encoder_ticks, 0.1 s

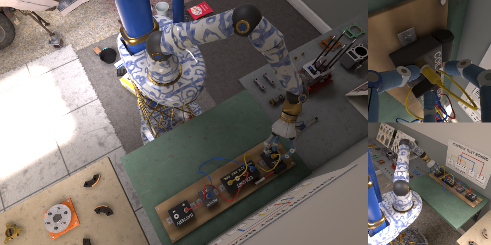R joints -52 54 -23 84 -34 44 107, 613 202 72, 48 -46 -75, 53 -53 66, 42, tips 0 -23 143, 28 15 146, -28 16 147. Torso joints 520. Base. Camera 647 -226 1013, -33 18 -93, 51 86 -2
1462,2659,1781,3004,1665,2546,3268,42,0,-23,143,28,15,146,-28,16,147,520,0,0,2048

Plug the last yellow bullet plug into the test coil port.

1444,2641,1782,3012,1669,2565,3268,65,0,-45,147,34,19,147,-34,20,147,520,0,0,2048
